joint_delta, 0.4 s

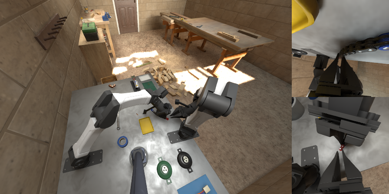R joints -43 -7 149 66 60 42, 181 -262 45, 5 64 -77, 100 -6 1, 12. L joints 67 47 69 38 53 -46, 200 -222 14, -41 -56 -72, 84 -55 -5, 11. Camera -86 -18 640, 62 -15 -77, -23 -97 0

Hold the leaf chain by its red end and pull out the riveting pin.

R522486523481485523501 L500500500500500500498
